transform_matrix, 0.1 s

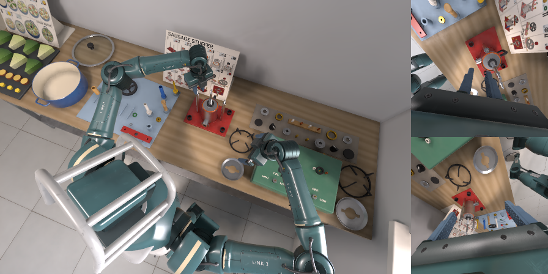R 441 -186 326, 10 41 -91, -100 2 -10, 110. L 546 150 306, 1 1 -100, 91 -40 0, 26. Base. Camera 135 -178 1081, 30 20 -93, 60 -80 2
right matrix: 0.020 -0.995 0.096 0.441 -0.911 0.022 0.411 -0.186 -0.411 -0.096 -0.907 0.326; gripper: 0.110
left matrix: 0.404 0.915 0.006 0.546 0.915 -0.404 0.009 0.150 0.011 0.002 -1.000 0.306; gripper: 0.026
base: 0.000 0.000 0.000

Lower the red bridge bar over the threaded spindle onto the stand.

right matrix: 0.020 -0.995 0.097 0.441 -0.912 0.022 0.410 -0.185 -0.410 -0.096 -0.907 0.326
left matrix: 0.323 0.947 0.001 0.506 0.946 -0.323 0.006 0.180 0.005 -0.001 -1.000 0.277; gripper: 0.048
